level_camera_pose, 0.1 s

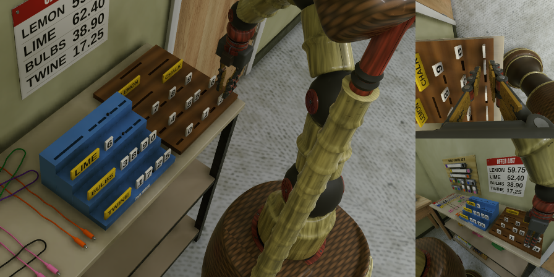R 255 1221 1231, -1 100 1, 82 1 -57, 18. Camera 1302, 13 76 64, 99 -17 0
R564805558499600501582501443018

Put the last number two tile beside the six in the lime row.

R564811558500600500582499443000
